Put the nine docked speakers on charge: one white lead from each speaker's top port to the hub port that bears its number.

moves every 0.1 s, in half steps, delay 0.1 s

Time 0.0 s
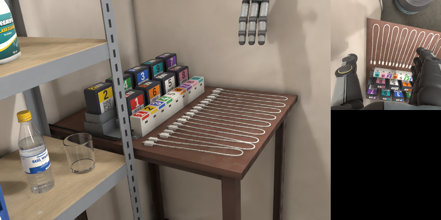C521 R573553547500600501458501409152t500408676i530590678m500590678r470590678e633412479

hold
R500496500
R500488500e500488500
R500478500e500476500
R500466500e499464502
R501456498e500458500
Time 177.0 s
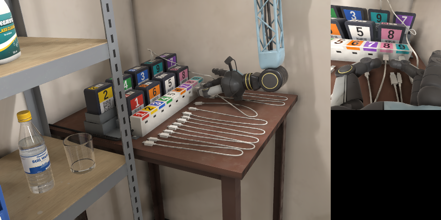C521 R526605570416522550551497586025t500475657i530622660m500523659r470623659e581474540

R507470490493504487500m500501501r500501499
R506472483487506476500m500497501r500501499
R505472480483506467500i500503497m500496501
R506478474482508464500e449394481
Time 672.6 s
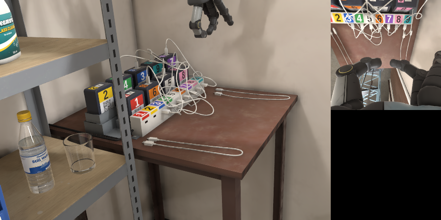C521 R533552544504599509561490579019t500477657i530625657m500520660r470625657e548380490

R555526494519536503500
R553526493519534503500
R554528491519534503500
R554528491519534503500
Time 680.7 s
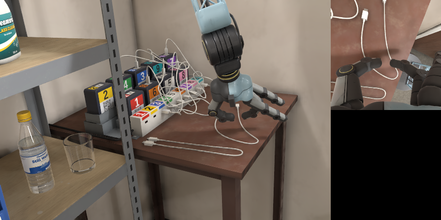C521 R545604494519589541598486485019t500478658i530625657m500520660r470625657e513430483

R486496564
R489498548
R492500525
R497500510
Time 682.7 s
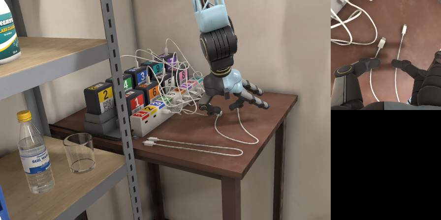C521 R538609519508589545599486509026t500474658i530625657m500524660r470625657e519433493

R484526546
R486528524
R489524508
R494516504
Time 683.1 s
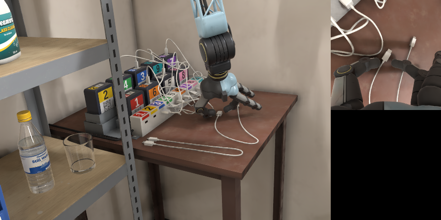C521 R535615526506589545598487514027t500474658i530625657m500524660r470625657e520438496

R496508503
hold
hold
Rt500498502
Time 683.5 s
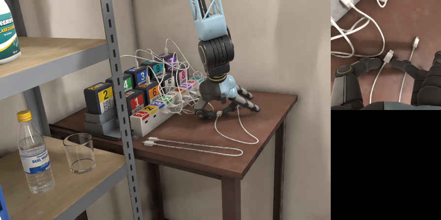C521 R535615526505589545598487514025t500475656i530625657m500524660r470625657e520439496

hold
Rt500497502
Rt500497503
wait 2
Rt500502501m500497500
Rt500504501m500495500
hold
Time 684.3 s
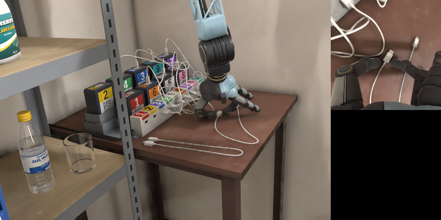C521 R535615526505589545598488514024t500475657i530625657m500523660r470625657e520439497

Rt500503501m500495500
Rt500503501m500499500
Rm500501500
Rt500503500
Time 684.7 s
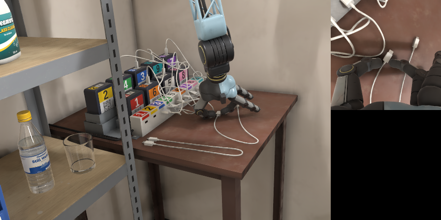C521 R534615526505589545598488514016t500480657i530625657m500520660r470625657e520439496

Rt500503500m500501500
Rt500503500
Rt500503501
Rt500503501
Rt500503501
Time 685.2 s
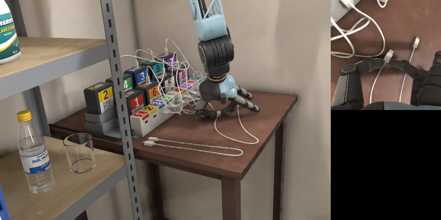C521 R535615526505589545598487514013t500484657i530625657m500520660r470625657e520439496

Rt500503500
Rt500503500
Rt500498500m500499500
Rt500502498i500496503m500491496r500498502
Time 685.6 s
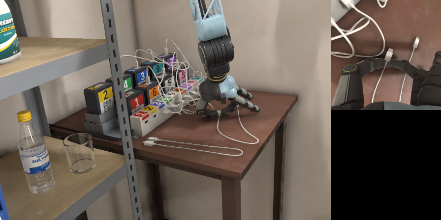C521 R535615526505589545598487514011t500486657i530625657m500520660r470625657e520439496

Rt500508495i500493506m500483491r500494505
Rt500512493i500493506m500478488r500491508
Ri500492506r500491507
Rt500513492i500492506r500492506
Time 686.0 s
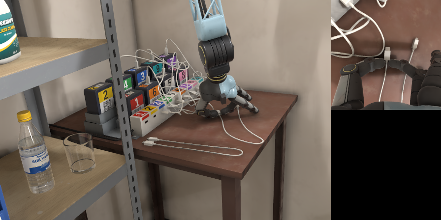C521 R535615526505589545598487514009t500486657i530618662m500518659r470618663e520439496

Ri500492506r500492506
Ri500492505r500492505
Ri500492505r500492505
Ri500492505
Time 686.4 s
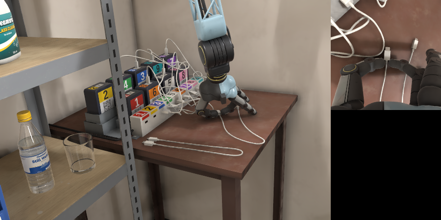C521 R535615526506589545598487514009t500486657i530607670m500517660r470611668e520439496

Ri500492505r500492505
Ri500492504r500492505
hold
hold
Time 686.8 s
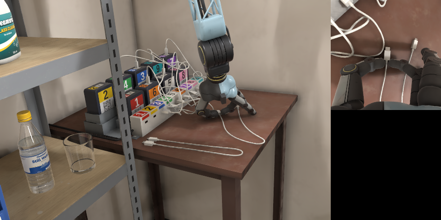C521 R535615526506589545598486514009t500486658i530598675m500517660r470610669e519439495

Ri500513492r500512491
hold
Ri500513492r500512491
Ri500513491r500512490
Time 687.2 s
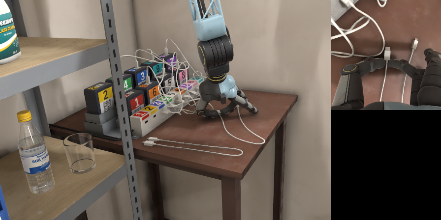C521 R535615526506589545598487514009t500486657i530610668m500518660r470620661e520439496

Ri500512491r500507494
Ri500510493r500503497
Ri500507495
hold
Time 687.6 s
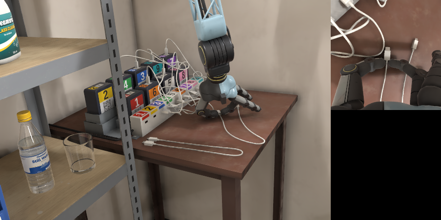C521 R535615526505589545598487514009t500486657i530623659m500518660r470626656e520439496

hold
R501492498
R501480494e495480488
R494464486
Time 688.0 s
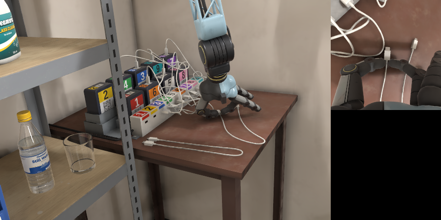C521 R535614525505589545598487514008t500486657i530624658m500518660r470626656e520437495

R484452474498498499500
R476442463489494499500
R467434454480488499500
R457436452472484497500
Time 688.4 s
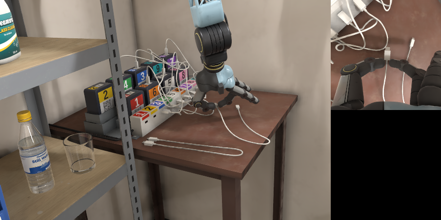C521 R531603519504592539597488519008t500486657i530624658m500518660r470626656e520424491

R445444448466480496500
R430456447464478496500
R420464449465476494500
R416470449469476491500
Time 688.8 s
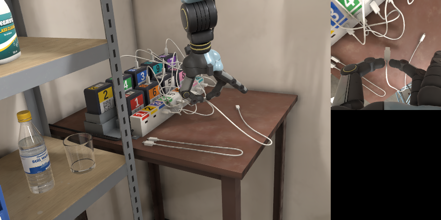C521 R518593508503598518593491536008t500486657i530624658m500518660r470626656e519411481

R414474448474476489500e451492393
R407490458478476487500e450518403
R399512474479474485500
R397532491479476483500
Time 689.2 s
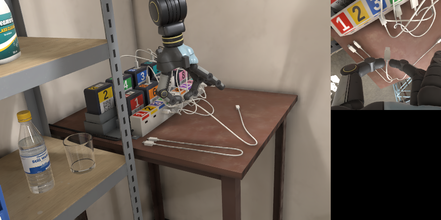C521 R500591499510600503585491552008t500486657i530624658m500518660r470626656e509414462

R403542501484480483500
R424532509490486488500
R447516516
R468502520500498504500
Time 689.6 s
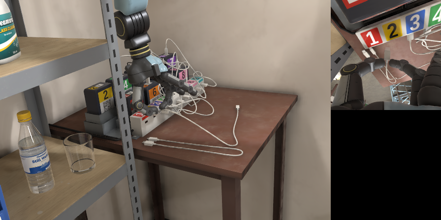C521 R484597500519598496578487562008t500486657i530624658m500518660r470626656e502429456

R477494515501500512500
R481490511504500515500
R484488510508500515500
R489494508509498513500
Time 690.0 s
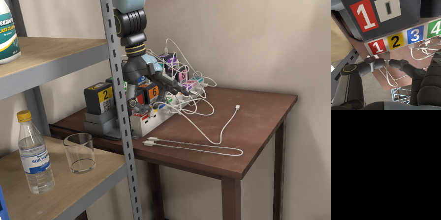C521 R480596502512599498578492562008t500486658i530624658m500518660r470626656e504427459

R491496504509498509500
R494498504506500505500
hold
R506496496
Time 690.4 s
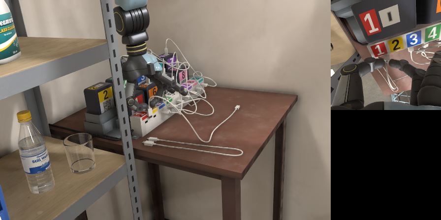C521 R478595503507600503578493562009t500486658i530624658m500518660r470626656e504424459

R515490492
R522488487507498508500
R523490485516494517500
R523490485523490525500
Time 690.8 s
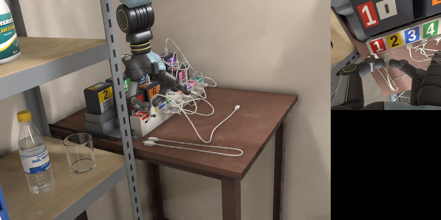C521 R481593501501600508577494563008t500486658i530624658m500518660r470626656e507418460

R524492487524490528500
R523492489524490528500
R523492489524490528500
R523494489524490528500
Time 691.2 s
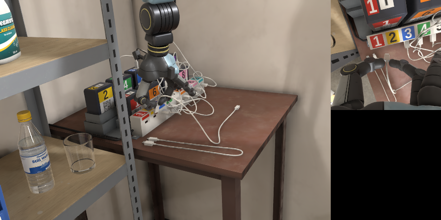C521 R485592499481595524573497568008t500486658i530624658m500518660r470626656e515412474

R523496489524492528500
R524498492524492528500
R524498492525490530500
R524500492525490530500
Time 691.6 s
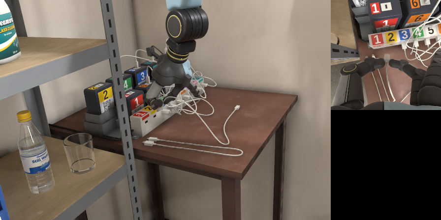C521 R489591498465586536570498572008t500486658i530624658m500518660r470626656e518415482

R526502493525490530500
R525504495526490529500e478578504
R524506496526490529500
R523510498526492529500
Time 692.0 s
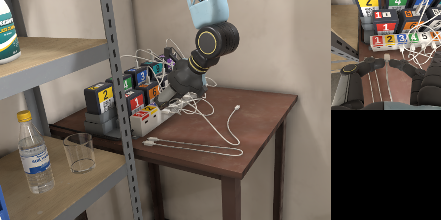C521 R494590497444568547564499577008t500486658i530624658m500518660r470626656e515431487

R524514501526492529500
R522518504526490529500
R519520507526490529500
R515530510522492527500
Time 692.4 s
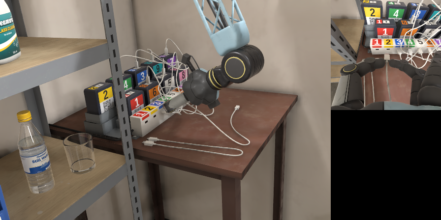C521 R498592497430547553559497581008t500486658i530624658m500518660r470626656e512453487

R513542511520494523500
R508550511513494515500
R504552509e503574490
R499536506
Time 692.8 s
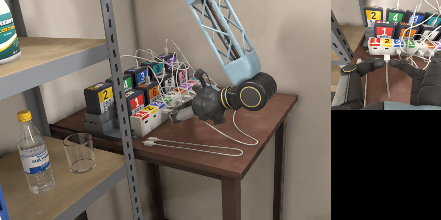C521 R499601499423534554556496583008t500486658i530624658m500518660r470626656e513472486

R499518502
hold
hold
hold
R492504507504498504500
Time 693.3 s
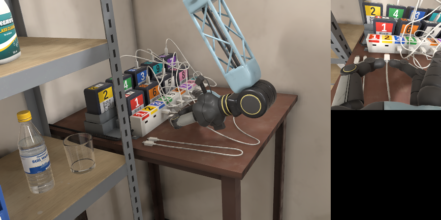C521 R499603499423534554556496583008t500486658i530624658m500518660r470626656e513474486

R484510514507496513500
R474518525511492519500
R470518530513490522500
R470514525510492516500
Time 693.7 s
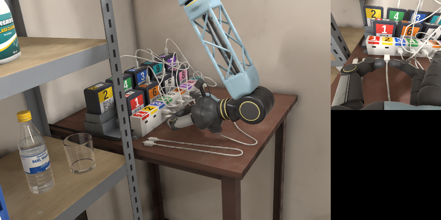C521 R495605503419524553554496584008t500486658i530624658m500518660r470626656e514483485

R475506519
R479500514
R487500509
R493500505
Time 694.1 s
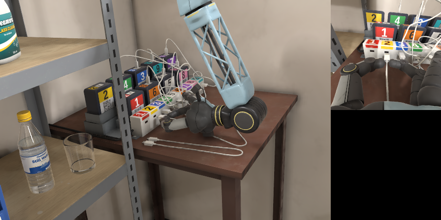C521 R490606507416518551552497585008t500486658i530624658m500518660r470626655e515484486

hold
hold
hold
hold
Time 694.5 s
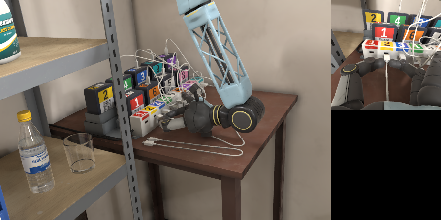C521 R490606507416519552552497585008t500486658i530624658m500518660r470626655e515484486

R498500499
R496500500
R494500499
hold
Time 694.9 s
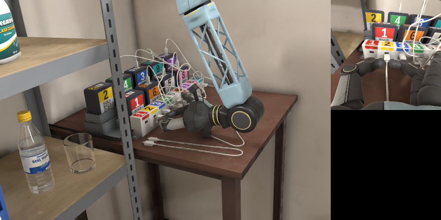C521 R489606507416519552552497585008t500486658i530624658m500518660r470626655e515484486

R497498501
hold
hold
hold
hold
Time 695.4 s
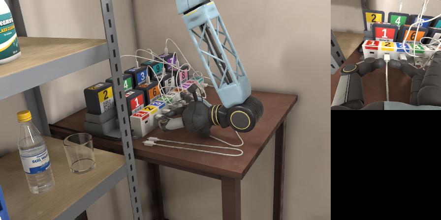C521 R489606507416519552552497585008t500486658i530624658m500518660r470626655e515484486

hold
R499498502
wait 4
R497500501
R495500502
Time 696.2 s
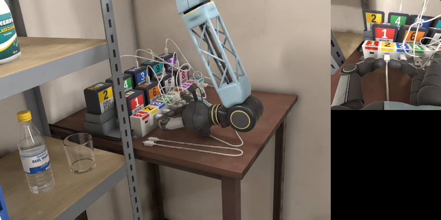C521 R489606507416519551552497585008t500486658i530624658m500518660r470626655e515483486

R494500504
R493500505
R493500505
R490498506
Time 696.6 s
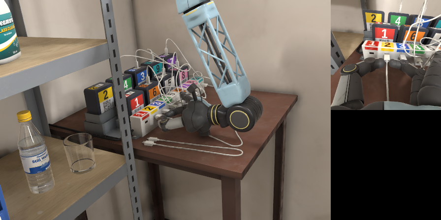C521 R488606507416519552552497585009t500486658i530624658m500518660r470626655e515483486

hold
hold
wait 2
R491502504
R490502506
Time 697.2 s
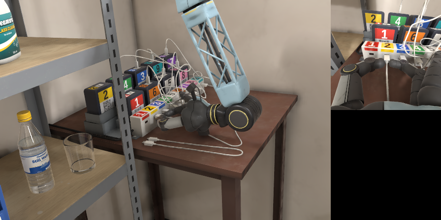C521 R488606508416519552552497585009t500486658i530624658m500518660r470626655e515483486

R487502507
R485502508
R484500510
R483500512
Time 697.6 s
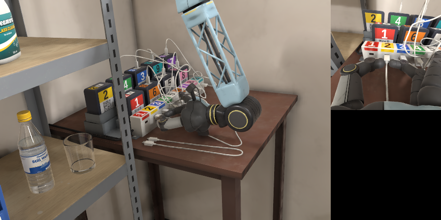C521 R487606508417519552552497585009t500486658i530624658m500518659r470626655e515483486

R482500513
Ri500503497r500499501
R483500512t500511494
Ri500503497
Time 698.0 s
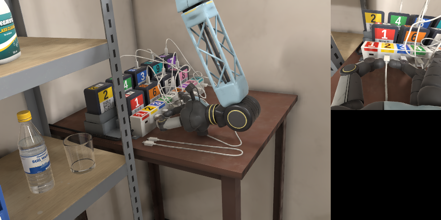C521 R487606508417519552552497585009t500485657i530624657m500517659r470626655e515483486

Ri500503497
hold
hold
R483502512
R482502513
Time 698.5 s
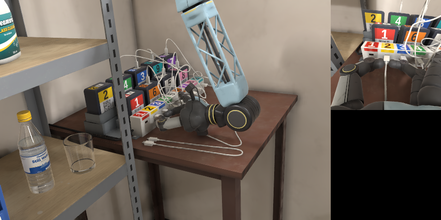C521 R487606508417519552552497585009t500485657i530626656m500517658r470626656e515483486

R481502515
R480500517e495496493
R478500518e495496493
R479502516e498496499
